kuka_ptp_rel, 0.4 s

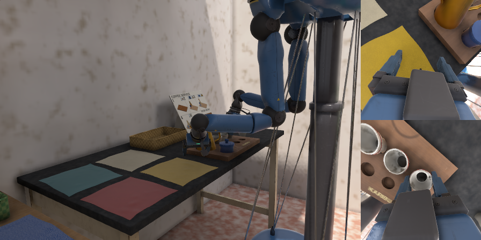R joints -4 -8 111 12 -91 -43, 425 -146 859, 19 22 -96, 74 -67 -1, 54. L joints 48 -13 108 42 -98 -91, 363 305 865, 45 -50 -74, -75 -67 0, 94. Torso joints 737. Base. Camera -350 1354 1255, 59 -78 -18, -80 -60 -3

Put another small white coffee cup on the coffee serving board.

R: PTP_REL {A1 0.00, A2 -0.02, A3 -1.32, A4 0.02, A5 1.30, A6 -0.27}
R: GRIP(67.5)
